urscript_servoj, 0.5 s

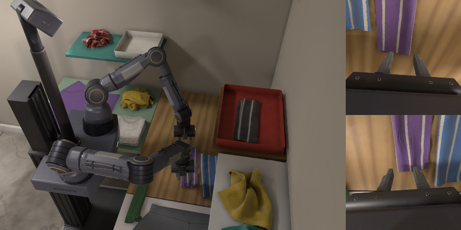R joints 5 81 38 78 -79 59 -30, 521 3 807, 5 0 -100, 99 12 5, 45. L joints 20 59 15 95 -64 36 -40, 497 231 807, 6 1 -100, -99 -11 -6, 45. Torso joints 594. Base. Camera 647 -918 2154, -13 70 -70, 99 16 -2
servoj([0.0880, 1.4201, 0.6686, 1.3687, -1.3789, 1.0346, -0.5215]) # right
rq_move(152) # right
servoj([0.3476, 1.0316, 0.2698, 1.6637, -1.1222, 0.6360, -0.7014]) # left
rq_move(152) # left
set_torso([0.594])
set_base([0.000, 0.000, 0.0000])

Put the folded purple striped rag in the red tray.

servoj([0.0974, 1.4756, 0.6619, 1.3302, -1.4157, 1.0183, -0.5258]) # right
servoj([0.3397, 1.0889, 0.2372, 1.6365, -1.1543, 0.5982, -0.6746]) # left
